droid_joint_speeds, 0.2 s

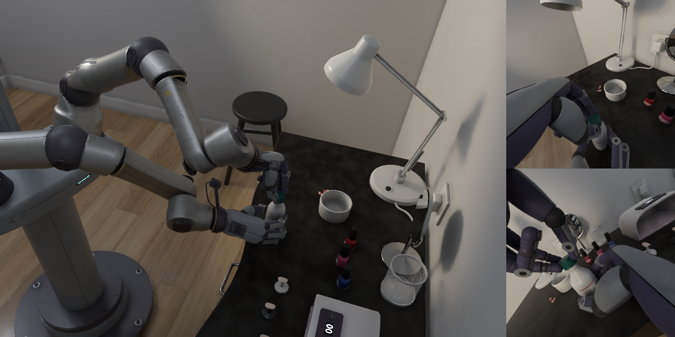R joints -32 82 64 -8 -25 65, 681 279 823, 12 92 -38, 99 -14 0, 35, tips 18 24 137, 25 75 138, 6 76 137, -14 73 134. L joints -12 54 72 -65 75 148, 682 284 904, 32 6 -95, 17 -98 0, 19, tips 16 -30 137, 24 -67 138, 5 -64 137, -11 -27 71. Camera 1032 -367 1631, -42 62 -66, 81 59 5

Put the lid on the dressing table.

[0.00, 0.00, 0.00, 0.00, 0.00, 0.00, 0.80, 0.000, 0.000, 0.000, 0.000, 0.000, 0.000, 0.000, 0.000, 0.000, 0.000, 0.000, 0.000, -0.06, 0.65, -1.42, 0.43, 0.99, 0.08, 0.96, 0.000, 0.000, 0.000, 0.000, 0.000, 0.000, 0.000, 0.000, 0.000, 0.000, 0.000, 0.000]
